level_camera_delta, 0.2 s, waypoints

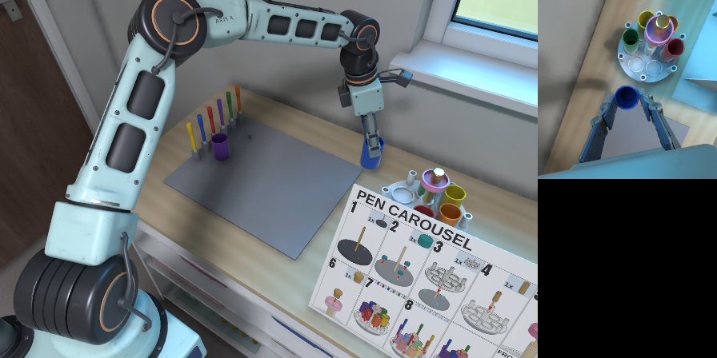R 218 625 675, 26 97 0, 4 -1 -100, 46. Base. Camera 822, -3 74 67, 100 4 0

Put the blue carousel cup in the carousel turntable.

R544491482501514499496
